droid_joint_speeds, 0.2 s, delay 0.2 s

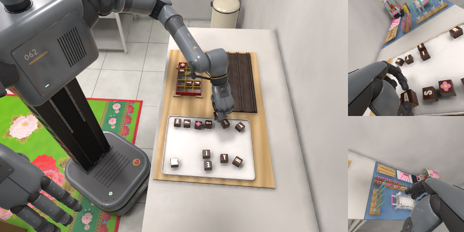R joints 28 76 17 119 -102 102 -148, 461 -257 456, 1 -1 -100, 100 0 1, 96, tips 17 -13 122, 29 106 123, 6 107 125, -18 107 121. L joints 6 62 -23 113 60 -50 -5, 542 305 76, 1 1 -100, -80 60 0, 11, tips 17 -26 108, 25 -64 110, 6 -44 68, -13 -41 60. Torso joints 711. Camera 731 -229 890, -34 44 -83, 82 57 -3

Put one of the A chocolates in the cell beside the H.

[0.00, 0.00, 0.00, 0.00, 0.00, 0.00, 0.00, 0.00, 0.000, 0.000, 0.000, 0.000, 0.000, 0.000, 0.000, 0.000, 0.000, 0.000, 0.000, 0.000, -1.04, -0.18, 0.64, 0.40, -0.97, -0.06, 1.12, 1.00, 0.000, 0.000, 0.000, 0.000, 0.000, 0.000, 0.000, 0.000, 0.000, 0.000, 0.000, 0.000, 0.000]
